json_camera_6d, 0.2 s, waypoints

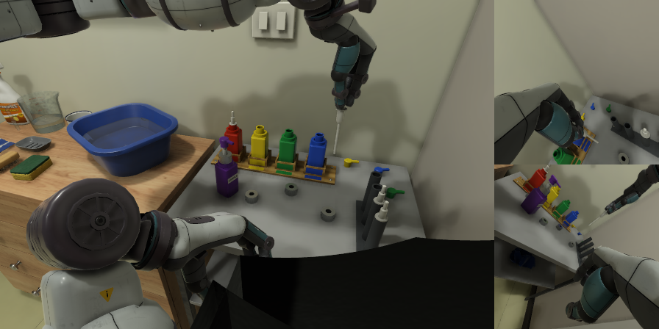R -12 186 429, 36 85 38, 68 -52 52, 50, tips 22 23 154, 30 93 155, 6 93 154. L 202 -140 577, 3 83 56, -76 38 -52, 0, tips 22 -47 153, 31 -65 155, 5 -66 155. Base. Camera 1306, -2 -82 -57
{"right": {"position": [-0.012, 0.186, 0.429], "rotation": [-0.638, -0.067, 0.767, 0.678, -0.521, 0.519], "gripper": 0.050, "thumb": [0.022, 0.023, 0.154], "index": [0.030, 0.093, 0.155], "middle": [0.006, 0.093, 0.154]}, "left": {"position": [0.202, -0.140, 0.577], "rotation": [0.646, 0.414, -0.642, -0.763, 0.383, -0.521], "gripper": 0.000, "thumb": [0.022, -0.047, 0.153], "index": [0.031, -0.065, 0.155], "middle": [0.005, -0.066, 0.155]}, "base": [0.000, 0.000, 0.000]}

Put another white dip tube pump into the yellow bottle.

{"right": {"position": [-0.012, 0.186, 0.428], "rotation": [-0.638, -0.066, 0.767, 0.678, -0.521, 0.518], "gripper": 0.050, "thumb": [0.022, 0.023, 0.154], "index": [0.030, 0.092, 0.155], "middle": [0.006, 0.094, 0.154]}, "left": {"position": [0.164, -0.165, 0.612], "rotation": [0.692, 0.389, -0.608, -0.721, 0.408, -0.560], "gripper": 0.001, "thumb": [0.023, -0.055, 0.150], "index": [0.029, -0.060, 0.153], "middle": [0.006, -0.062, 0.153]}, "base": [0.000, 0.000, 0.000]}
